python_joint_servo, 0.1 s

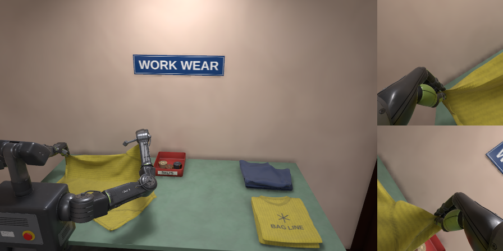R joints 76 41 -44 71 60 -51 -10, 722 -298 246, 55 -2 -83, 77 41 50, 0, tips 15 38 125, 22 52 126, 3 50 126, -12 47 122, -28 49 110. L joints 92 42 -94 90 28 -50 76, 695 195 151, 52 -2 -85, -85 -2 -52, 0, tips 15 -36 125, 21 -52 126, 1 -50 127, -13 -47 122, -27 -49 110. Torso joints 334. Base. Camera -820 -708 994, 92 7 -37, 8 -100 0
right.servo_j([1.326, 0.716, -0.771, 1.236, 1.043, -0.888, -0.172])
right.gripper.move(0.000)
right.move_thumb(0.015, 0.038, 0.125)
right.move_index(0.022, 0.052, 0.126)
right.move_middle(0.003, 0.050, 0.126)
right.move_ring(-0.012, 0.047, 0.122)
right.move_little(-0.028, 0.049, 0.110)
left.servo_j([1.600, 0.730, -1.636, 1.563, 0.483, -0.864, 1.328])
left.gripper.move(0.000)
left.move_thumb(0.015, -0.036, 0.125)
left.move_index(0.021, -0.052, 0.126)
left.move_middle(0.001, -0.050, 0.127)
left.move_ring(-0.013, -0.047, 0.122)
left.move_little(-0.027, -0.049, 0.110)
torso.move(0.334)
base.move(0.000, 0.000, 0.000)

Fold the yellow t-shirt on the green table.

right.servo_j([1.336, 0.682, -0.782, 1.168, 1.040, -0.896, -0.177])
right.move_thumb(0.019, 0.072, 0.108)
right.move_index(0.019, 0.031, 0.117)
right.move_middle(0.004, 0.040, 0.120)
left.servo_j([1.576, 0.687, -1.646, 1.459, 0.511, -0.803, 1.284])
left.move_thumb(0.019, -0.070, 0.109)
left.move_index(0.019, -0.032, 0.117)
left.move_middle(0.005, -0.039, 0.121)
left.move_ring(-0.013, -0.048, 0.122)
